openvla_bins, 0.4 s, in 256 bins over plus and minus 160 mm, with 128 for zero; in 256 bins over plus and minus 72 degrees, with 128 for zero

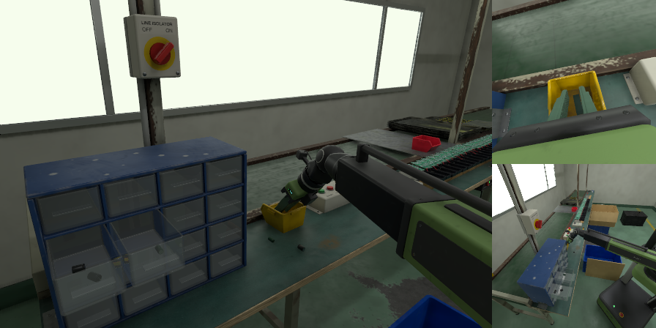R 113 138 957, -39 58 71, 79 -19 59, 26. Camera 493, 0 -94 -33

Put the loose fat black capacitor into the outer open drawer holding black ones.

135 97 99 148 124 143 79
